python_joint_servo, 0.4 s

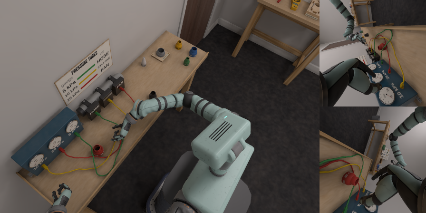R joints 59 31 -45 97 92 -56 -69, 521 64 138, 67 44 -60, -55 83 -1, 35, tips 13 7 105, 13 71 105, 6 37 63. L joints 19 52 22 99 117 -88 -77, 520 410 187, 82 0 -57, 0 100 -1, 11, tips 13 -23 105, 13 -56 106, 5 -37 62. Torso joints 262. Base. Camera 144 352 1214, 23 -45 -86, -81 -57 9
right.servo_j([1.027, 0.534, -0.781, 1.698, 1.598, -0.980, -1.197])
right.gripper.move(0.035)
right.move_thumb(0.013, 0.007, 0.105)
right.move_index(0.013, 0.071, 0.105)
right.move_middle(0.006, 0.037, 0.063)
left.servo_j([0.330, 0.909, 0.379, 1.731, 2.040, -1.539, -1.351])
left.gripper.move(0.011)
left.move_thumb(0.013, -0.023, 0.105)
left.move_index(0.013, -0.056, 0.106)
left.move_middle(0.005, -0.037, 0.062)
torso.move(0.262)
base.move(0.000, 0.000, 0.000)

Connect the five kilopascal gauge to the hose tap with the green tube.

right.servo_j([0.990, 0.646, -0.741, 1.967, 1.264, -1.037, -0.683])
right.move_thumb(0.013, 0.006, 0.105)
left.servo_j([0.331, 0.909, 0.379, 1.730, 2.040, -1.539, -1.350])
left.move_thumb(0.012, -0.022, 0.105)
left.move_middle(0.005, -0.037, 0.061)
